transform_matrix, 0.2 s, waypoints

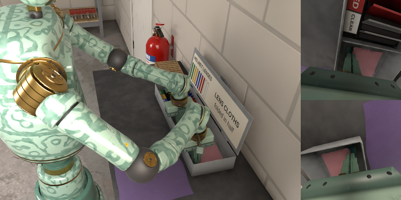R 510 -192 33, 11 -1 -99, -99 2 -11, 2. L 511 7 31, 9 0 -100, 100 0 9, 2. Base. Camera 154 -893 861, 20 78 -59, 97 -24 0
right matrix: -0.017 -0.994 0.107 0.510 -1.000 0.016 -0.010 -0.192 0.008 -0.107 -0.994 0.033; gripper: 0.002
left matrix: 0.002 0.996 0.087 0.511 1.000 -0.002 0.001 0.007 0.001 0.087 -0.996 0.031; gripper: 0.002
base: 0.000 0.000 0.000

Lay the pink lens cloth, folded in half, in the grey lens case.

right matrix: -0.017 -0.995 0.102 0.509 -1.000 0.016 -0.008 -0.192 0.006 -0.102 -0.995 0.032; gripper: 0.005
left matrix: 0.002 0.997 0.082 0.510 1.000 -0.003 0.003 0.007 0.003 0.082 -0.997 0.030; gripper: 0.005
